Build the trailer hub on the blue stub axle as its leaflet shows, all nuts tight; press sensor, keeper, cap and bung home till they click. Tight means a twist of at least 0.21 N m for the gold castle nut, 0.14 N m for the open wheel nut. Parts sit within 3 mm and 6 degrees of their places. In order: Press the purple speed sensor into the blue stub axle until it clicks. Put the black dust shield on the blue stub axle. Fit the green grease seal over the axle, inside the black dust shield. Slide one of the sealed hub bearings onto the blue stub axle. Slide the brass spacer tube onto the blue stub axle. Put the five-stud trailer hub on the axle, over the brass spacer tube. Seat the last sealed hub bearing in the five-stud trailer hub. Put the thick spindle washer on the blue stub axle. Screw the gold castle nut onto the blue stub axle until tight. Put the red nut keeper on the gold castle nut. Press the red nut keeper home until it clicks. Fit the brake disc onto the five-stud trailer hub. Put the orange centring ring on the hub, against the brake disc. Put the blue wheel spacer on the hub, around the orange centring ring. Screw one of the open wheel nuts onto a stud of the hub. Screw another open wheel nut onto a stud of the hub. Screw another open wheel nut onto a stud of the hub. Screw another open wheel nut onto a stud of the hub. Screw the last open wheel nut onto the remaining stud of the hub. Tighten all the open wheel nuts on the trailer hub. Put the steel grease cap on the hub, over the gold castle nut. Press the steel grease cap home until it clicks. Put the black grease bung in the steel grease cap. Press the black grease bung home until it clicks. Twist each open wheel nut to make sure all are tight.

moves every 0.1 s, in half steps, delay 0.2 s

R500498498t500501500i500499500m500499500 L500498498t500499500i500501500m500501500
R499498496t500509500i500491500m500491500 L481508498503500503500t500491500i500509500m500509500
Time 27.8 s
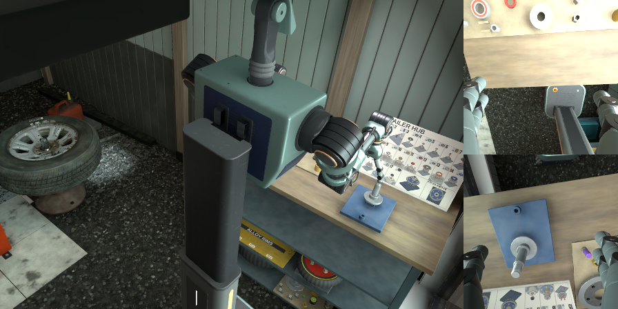C539 R648747538500600500426500568126t500425646i512574647m488574647e599703477 L558739611500600500574500432126t500575645i512426647m488426647e508706554

R500500492t500512500i500488500m500488500 L453524500506498507500t500488500i500512500m500512500
R499500488t500511499i500489499m500489499 L424540500508496510500t500489500i500511500m500511500
R499500488t500508499i500490499m500490499 L408548501511496512500t500492500i500511500m500511500
R501500487t500506500i500489500m500489500 L400550499513498514500t500493500i500511500m500511500
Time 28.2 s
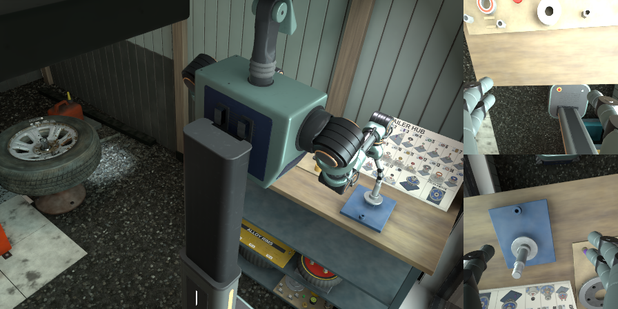C539 R649748538500600500426500568111t500435646i512563647m488563647e599703477 L552743612497600503574504433112t500565646i512436647m488436647e505708553

R503502485t500506500i500488500m500488500 L397550496514500515500t500494500i500511500m500511500
R504502483500502500500t500506500i500488500m500488500 L399546489514504515500t500494500i500511500m500511500
R506504480t500507500i500488500m500488500 L397546486514506517500t500494500i500511500m500511500
R506502478t500508500i500488500m500488500 L396544482514506517500t500493500i500511500m500511500
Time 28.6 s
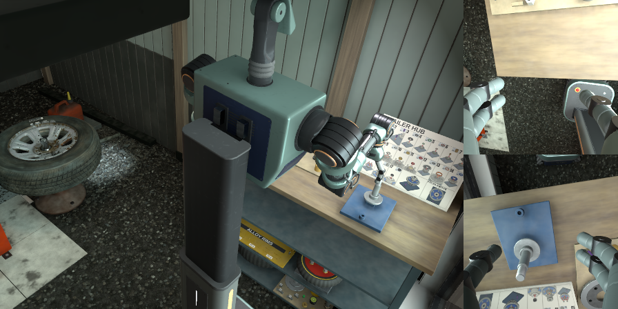C539 R649748535500600500426500568089t500443646i512550647m488550647e599704475 L531753612487598511574517435090t500556646i512449647m488449647e488712548

R505502476t500509500i500488500m500488500 L397542477514508515500t500492500i500511500m500511500
R503504477500502500500t500509500i500488500m500488500 L400542473512512516500t500491500i500512500m500512500
R503504477t500509500i500488500m500488500 L399546467510514516500t500491500i500512500m500512500
R506504478t500509500i500490500m500490500 L403550460507516515500t500491500i500512500m500512500
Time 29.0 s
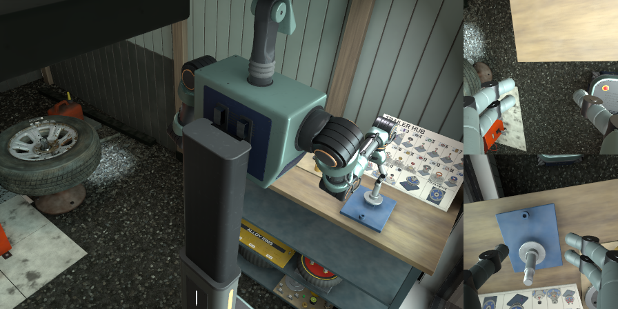C539 R651749531500600500427500568066t500453646i512536647m488536647e599706472 L509763609476595522567532433069t500548646i512462647m488462647e468713540

R507504478t500511500i500495500m500495500 L412552454506518511500t500490500i500506500m500506500
R505504476t500512500i500497500m500497500 L421560446504518507500t500488500i500506500m500506500
R505504476500502500500t500512500 L428566440499514504500t500488500
R505504476t500504499i500494499m500494499 L437572436496510501500t500495499i500505499m500505499
